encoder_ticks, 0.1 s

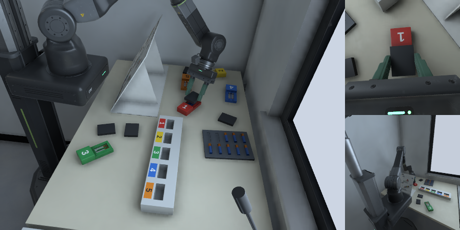R joints -24 66 78 -20 60 155, 549 84 51, -21 -42 -88, -89 46 0, 49. Torso joints 536. Base. Camera 593 -806 675, -11 76 -64, 98 19 5
1770,2798,2939,1824,2729,3815,49,536,0,0,2048

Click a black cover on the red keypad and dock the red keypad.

1770,2805,2938,1820,2722,3814,39,536,0,0,2048
